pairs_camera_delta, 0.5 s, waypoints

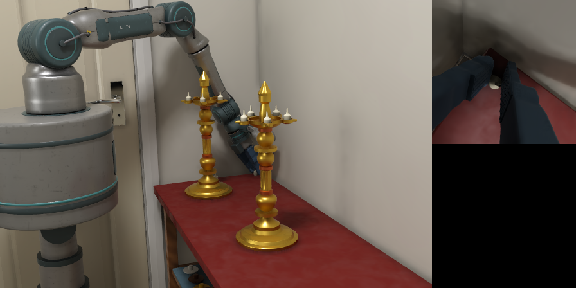R 156 93 1820, 49 83 27, 56 -6 -82, 15. Base. Camera 520, -3 -97 -22

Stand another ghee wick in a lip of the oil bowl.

position x=-21 y=-151 z=-102 rotation rx=+0.7 ry=+21.2 rz=+8.2 grip=-3 | base forward=+0 left=+0 turn_left=+0.0
